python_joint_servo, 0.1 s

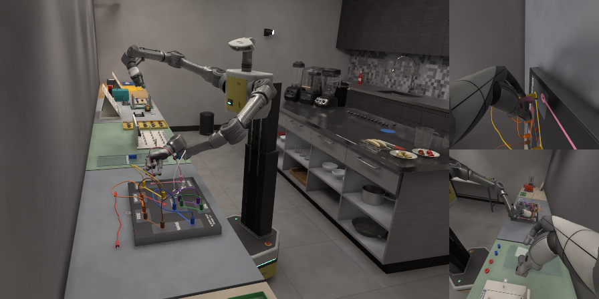R joints 85 86 -73 79 147 -92 -40, 553 -431 422, -41 19 -89, 42 91 1, 14, tips 16 29 122, 18 73 123, 7 47 80, -11 44 71. L joints 57 37 -89 86 -3 -72 50, 755 198 80, 42 68 -60, -87 48 -7, 1, tips 18 -38 122, 19 -62 123, 7 -49 66, -11 -47 59. Torso joints 845. Base. Camera 1321 1700 759, -52 -79 -32, -84 54 4
right.servo_j([1.479, 1.505, -1.270, 1.376, 2.570, -1.598, -0.697])
right.gripper.move(0.014)
right.move_thumb(0.016, 0.029, 0.122)
right.move_index(0.018, 0.073, 0.123)
right.move_middle(0.007, 0.047, 0.080)
right.move_ring(-0.011, 0.044, 0.071)
left.servo_j([0.996, 0.645, -1.545, 1.498, -0.056, -1.261, 0.878])
left.gripper.move(0.001)
left.move_thumb(0.018, -0.038, 0.122)
left.move_index(0.019, -0.062, 0.123)
left.move_middle(0.007, -0.049, 0.066)
left.move_ring(-0.011, -0.047, 0.059)
torso.move(0.845)
base.move(0.000, 0.000, 0.000)

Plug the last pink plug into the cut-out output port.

right.move_index(0.017, 0.073, 0.123)
right.move_middle(0.006, 0.047, 0.081)
right.move_ring(-0.011, 0.043, 0.071)
left.servo_j([0.995, 0.645, -1.544, 1.497, -0.055, -1.259, 0.879])
left.gripper.move(0.000)
left.move_thumb(0.019, -0.053, 0.117)
left.move_index(0.021, -0.048, 0.115)
